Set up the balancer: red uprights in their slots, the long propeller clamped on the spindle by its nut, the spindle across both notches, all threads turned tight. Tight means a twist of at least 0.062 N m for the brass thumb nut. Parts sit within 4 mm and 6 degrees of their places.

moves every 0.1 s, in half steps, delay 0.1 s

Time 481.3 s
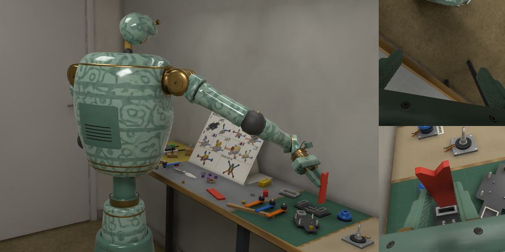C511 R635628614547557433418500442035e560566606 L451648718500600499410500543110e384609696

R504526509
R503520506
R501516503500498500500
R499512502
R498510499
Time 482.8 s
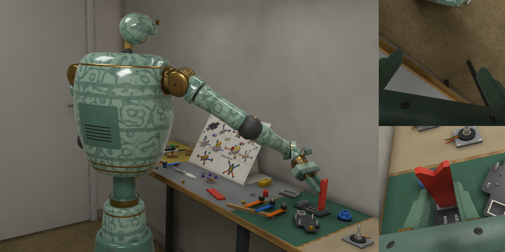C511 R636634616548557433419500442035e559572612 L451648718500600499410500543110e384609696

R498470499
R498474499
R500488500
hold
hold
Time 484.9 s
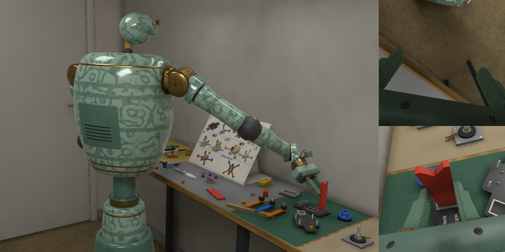C511 R636636615548557433419500442035e558573613 L451648718500600499410501543110e384609696

R500508500
R498512499
R498514499
R499512502
R499510502
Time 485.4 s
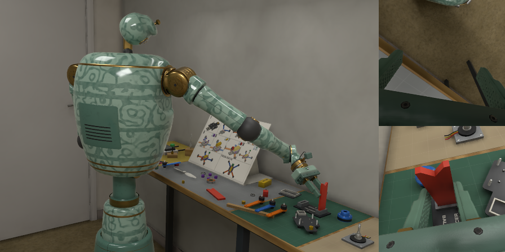C511 R636638615548557433419500442035e558574614 L451648718500600499410501543110e384609696

R500510500502500501500
hold
hold
R500508500
R500506500
R500502500
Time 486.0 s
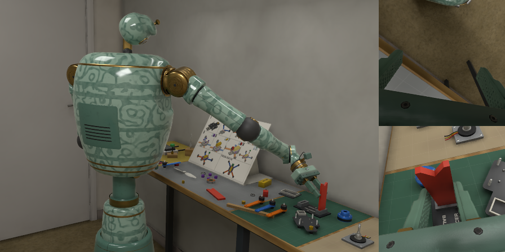C511 R636638615548556433419500442035e558574615 L451648718500600499410501543110e384609696

R500498500
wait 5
R499496502
hold
hold
hold
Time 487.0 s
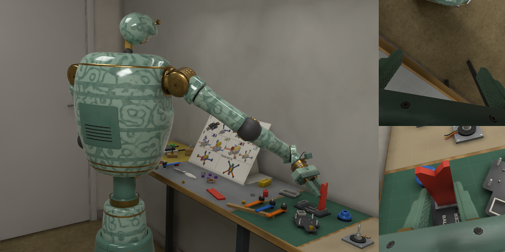C511 R636638615548557433419500442035e558574614 L451648718500600499410500543110e384609696

R499498502500500500518
hold
hold
R498500499
R498500499
R494490506
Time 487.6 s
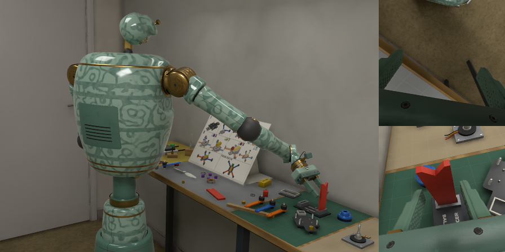C511 R636638616548557433419500442053e558574614 L451648718500600499410500543110e384609696

R489480512
R485472519
R483470523
R485472519
R488478514
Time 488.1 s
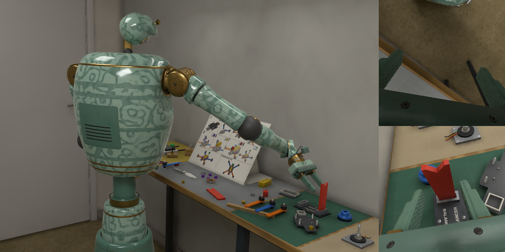C511 R633633620548557433419500442053e558572611 L451648718500600499410500543110e384609696

R494488508
hold
hold
hold
R497498501
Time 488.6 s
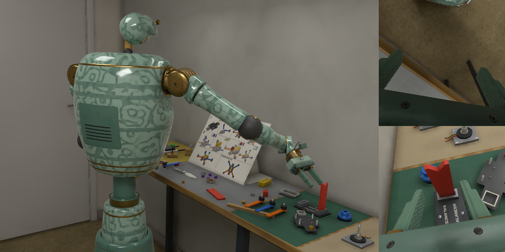C511 R632630622548557433419500442053e558571610 L451648718500600499410500543110e384609696

R495500502501498503504
R478506511499490515500
R459514521498480529500
R440518531498468542500
R426518537498460551500
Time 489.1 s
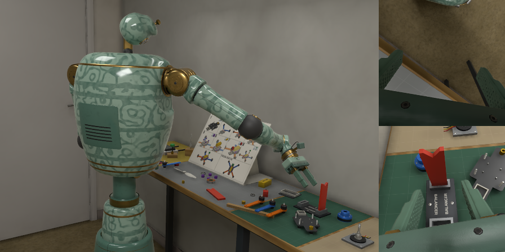C511 R625632625546564438427488433057e558570608 L451648718500600499410500543110e384609696

R420518539499456554500
R419514541498452551500
R419512541497448548500
R420510539498446546500
R420506539499444545500
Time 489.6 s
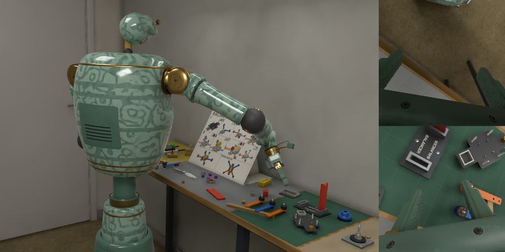C511 R604636636536581454476461411057e559563600 L451648718500600499410500543110e384609696

R420502539498444542500
R418500538497442539500
R418500538495440538500
R419500536495438536500
R419498536495438534500
